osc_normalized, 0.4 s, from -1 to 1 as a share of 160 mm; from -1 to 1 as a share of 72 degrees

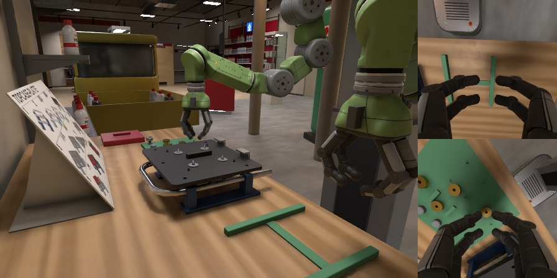R 449 -274 64, 1 1 -100, -79 62 0, 16, tips 18 -16 147, 18 16 146, -18 16 147, -18 -16 147. L 433 310 113, 0 0 -100, -1 100 0, 24, tips 18 20 131, 18 -20 131, -18 -20 131, -18 20 130. Base. Camera 818 536 302, -44 -85 -28, -89 46 0

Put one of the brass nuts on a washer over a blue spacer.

[-0.009, -0.028, -0.022, -0.005, 0.003, 0.021, 0.74, 0.000, 0.000, 0.000, 0.000, 0.000, 0.000, 0.000, 0.000, 0.000, 0.000, 0.000, 0.000, 0.000, 0.000, 0.000, 0.000, 0.000, 0.000, 0.62, 0.000, 0.000, 0.000, 0.000, 0.000, 0.000, 0.000, 0.000, 0.000, 0.000, 0.000, 0.000, 0.000, 0.000, 0.000]
